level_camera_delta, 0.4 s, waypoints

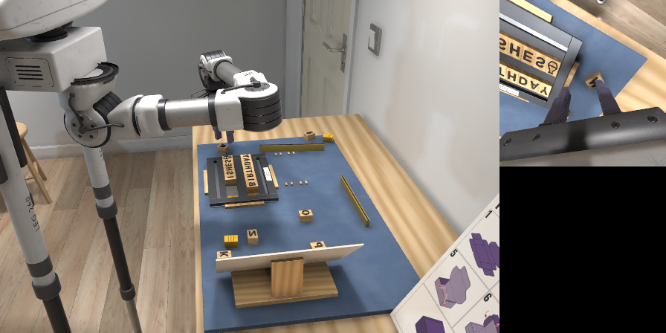R -92 602 1216, 8 100 -4, -72 8 69, 43. Base. Camera 677, -1 50 86, 100 3 0

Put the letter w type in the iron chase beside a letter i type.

R495513523503466509500 B500500500
